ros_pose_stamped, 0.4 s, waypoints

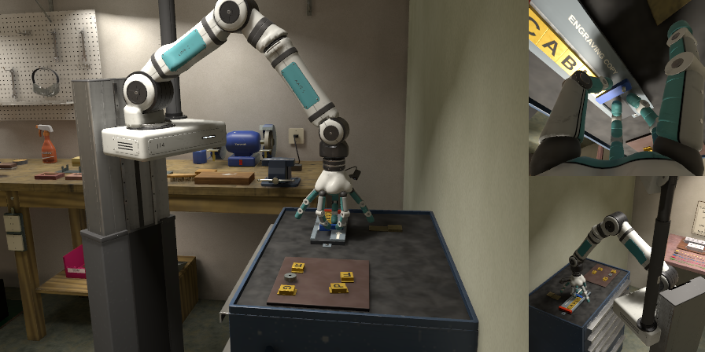R 579 199 36, 0 0 -100, 49 -87 0, 31, tips 0 -24 145, 98 -32 140, 14 20 146, -13 18 145, -101 -33 138. Camera 1315 -916 475, -64 73 -22, 75 66 -3
pose: {position: {x: 0.5794, y: 0.1990, z: 0.0357}, orientation: {x: 0.967, y: 0.253, z: -0.003, w: 0.001}}
gripper: {position: 0.0307}
thumb: {thumb_x: 0.0000, thumb_y: -0.0238, thumb_z: 0.1454}
index: {index_x: 0.0981, index_y: -0.0318, index_z: 0.1405}
middle: {middle_x: 0.0142, middle_y: 0.0196, middle_z: 0.1455}
ring: {ring_x: -0.0131, ring_y: 0.0178, ring_z: 0.1453}
little: {little_x: -0.1015, little_y: -0.0330, little_z: 0.1381}

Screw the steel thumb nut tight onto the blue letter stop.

pose: {position: {x: 0.5905, y: 0.1649, z: 0.0606}, orientation: {x: 0.932, y: 0.362, z: -0.003, w: -0.002}}
gripper: {position: 0.0362}
thumb: {thumb_x: 0.0000, thumb_y: -0.0263, thumb_z: 0.1465}
index: {index_x: 0.1126, index_y: -0.0362, index_z: 0.1296}
middle: {middle_x: 0.0151, middle_y: 0.0212, middle_z: 0.1467}
ring: {ring_x: -0.0152, ring_y: 0.0213, ring_z: 0.1464}
little: {little_x: -0.1123, little_y: -0.0363, little_z: 0.1293}
